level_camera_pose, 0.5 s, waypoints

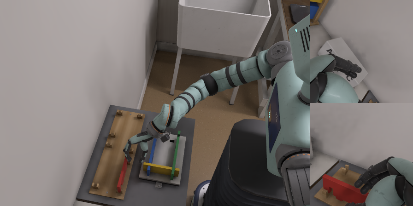R -32 920 505, -9 82 -57, -99 0 16, 27, tips 13 20 104, 18 59 105, 3 59 105. L 24 768 228, -48 15 86, 75 -44 49, 81, tips 13 10 103, 18 -89 104, 3 -89 105. Base. Camera 1032, 3 77 64, 100 -4 0
R492730376491582443401500516027t500500500i500500500m500500500 L506692307452515586575456549081t500500500i500500500m500500500 B500500500

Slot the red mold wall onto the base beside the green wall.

R482734372490583445402500518028
